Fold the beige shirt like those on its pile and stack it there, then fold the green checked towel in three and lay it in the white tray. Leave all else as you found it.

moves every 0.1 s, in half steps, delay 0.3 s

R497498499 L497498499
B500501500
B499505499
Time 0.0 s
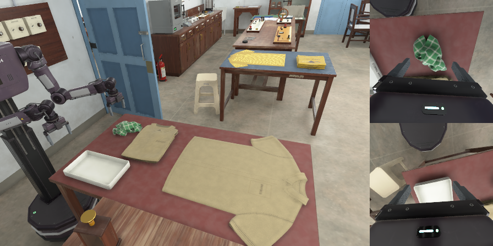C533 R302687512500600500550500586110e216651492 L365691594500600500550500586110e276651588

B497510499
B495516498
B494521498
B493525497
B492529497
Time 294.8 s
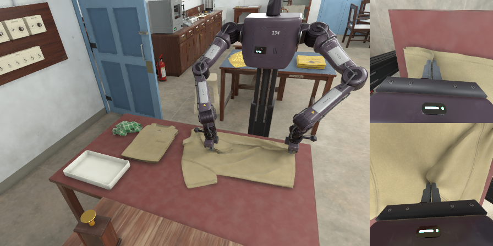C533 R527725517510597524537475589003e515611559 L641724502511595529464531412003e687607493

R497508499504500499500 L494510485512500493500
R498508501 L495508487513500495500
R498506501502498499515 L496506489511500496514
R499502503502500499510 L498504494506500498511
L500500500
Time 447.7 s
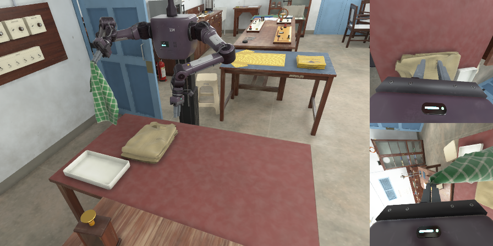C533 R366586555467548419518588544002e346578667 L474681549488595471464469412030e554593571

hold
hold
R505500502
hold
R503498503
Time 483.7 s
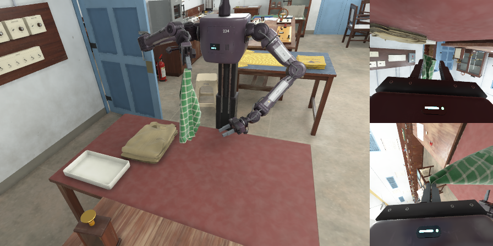C533 R500591508512547412494588546002e433579612 L540695518408526470531500405040e652621562

hold
hold
hold
hold
hold
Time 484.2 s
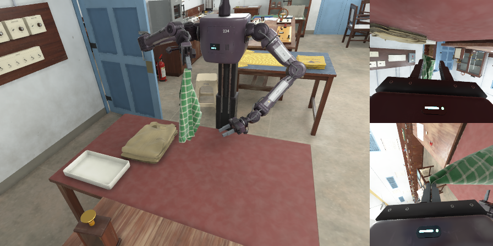C533 R500591508512547412494588546002e433579612 L540695518408526470531500405040e652621562

hold
L483494495
L464488490498500501497
L448482485
L441480484500500500500
L434478482
L431478481
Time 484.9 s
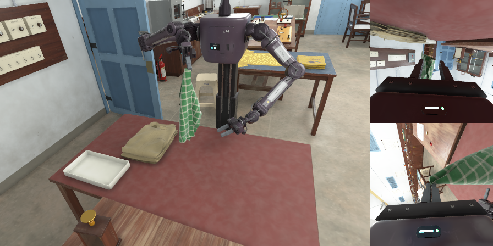C533 R500591508512547412494588546002e433579612 L535694516408526470531500405040e648623560

L434478482
L441480484
L450482486e460506479
L460486489
R501498504 L478490493
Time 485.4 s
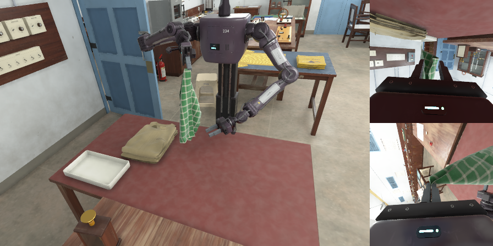C533 R500591508512547412494588546002e433579612 L516688510408526470531500405037e637627556

L494496500
hold
hold
hold
hold
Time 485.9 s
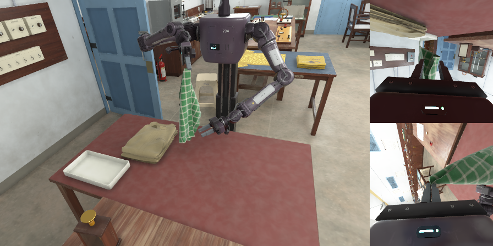C533 R499591509512547412494589546002e433579612 L509686508408526470531500405037e633628553

hold
hold
hold
hold
hold
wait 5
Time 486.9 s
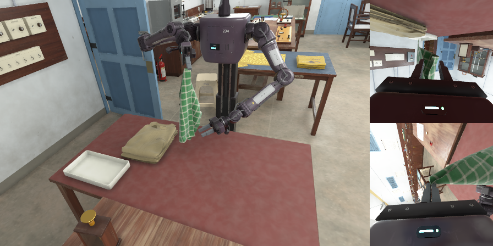C533 R500591509512547412494589546002e433579612 L509686508408526470531500405037e633628553

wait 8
L490496497500500500497
L478494491
L472492487
L472492489500500500495
L476496492
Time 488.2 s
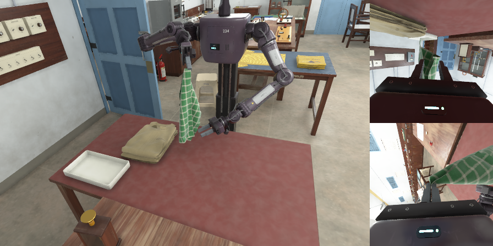C533 R500591509512547412494589546002e433579612 L507685507408526470531500405037e631628553

L475498494
L476500494
L476500494500500500496
L476502494
L479502495
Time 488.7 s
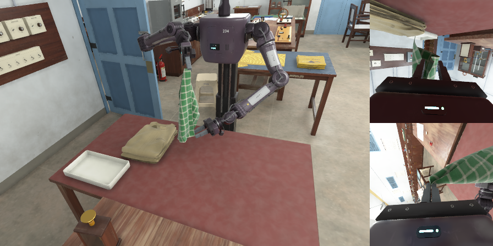C533 R499591509512547412494589546002e433579612 L499685504408526470531500405032e624630551

L489500498
hold
hold
L501498504500500500491
L501498502
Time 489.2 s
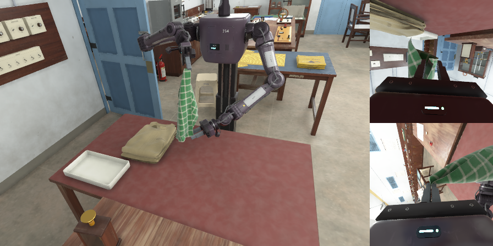C533 R499591509512547412494589546002e433579612 L494686502408526470531500405028e619630551

hold
hold
L501498502500500500493
hold
L503498503500500500494
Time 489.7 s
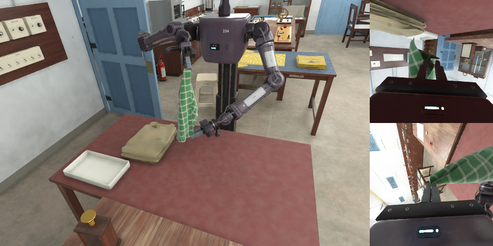C533 R499591509512547412494589546002e433579612 L494686502408526470531500405013e619630551

hold
hold
L501498502
L501498502498500501495
hold
